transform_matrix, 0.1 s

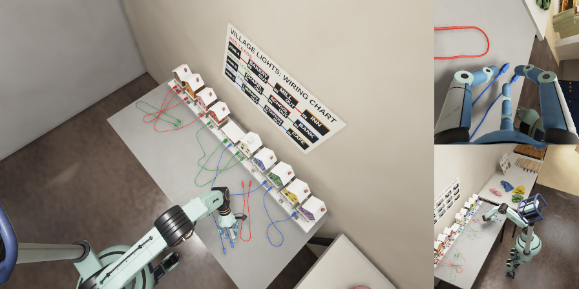R 459 -211 53, -30 -74 -61, -92 4 40, 34, tips 0 -25 146, 22 12 147, -22 13 147. Base. Camera 388 -84 1247, 27 23 -93, 74 -67 5
matrix: 0.267 -0.917 -0.297 0.459 -0.674 0.043 -0.738 -0.211 0.689 0.397 -0.606 0.053; gripper: 0.034; thumb: 0.000 -0.025 0.146; index: 0.022 0.012 0.147; middle: -0.022 0.013 0.147
base: 0.000 0.000 0.000

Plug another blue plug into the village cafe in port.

matrix: 0.262 -0.916 -0.305 0.458 -0.676 0.051 -0.735 -0.214 0.689 0.399 -0.605 0.048; middle: -0.023 0.013 0.146
